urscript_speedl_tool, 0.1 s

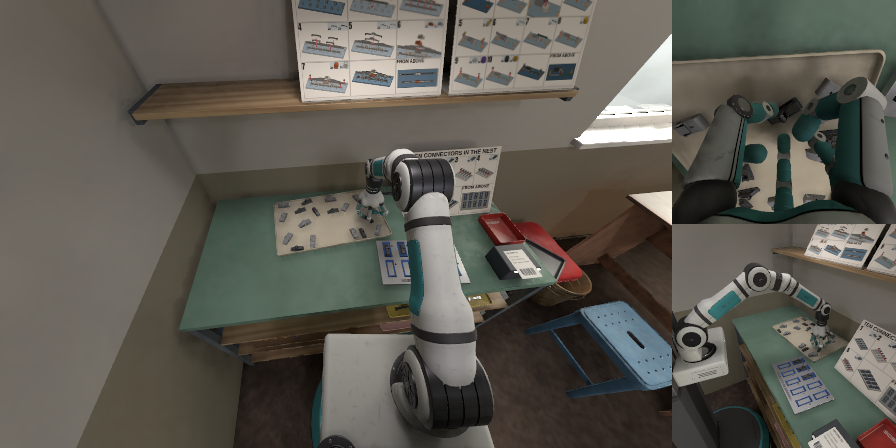R 150 754 688, 0 100 0, -70 0 -72, 34, tips 0 -25 146, 25 -8 108, 14 20 147, -15 20 147, -25 -9 108. Base. Camera 794, 0 77 64, 100 0 0

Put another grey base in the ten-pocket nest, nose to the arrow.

speedl(in_tool([0.000, -0.001, 0.045, 0.00, 0.00, 0.00]), a=5)
rq_move(201)
set_thumb([0.000, 0.000, 0.000])
set_index([0.000, 0.000, 0.000])
set_middle([0.000, 0.000, 0.000])
set_ring([0.000, 0.000, 0.000])
set_little([0.000, 0.000, 0.000])
set_base([0.000, 0.000, 0.00])
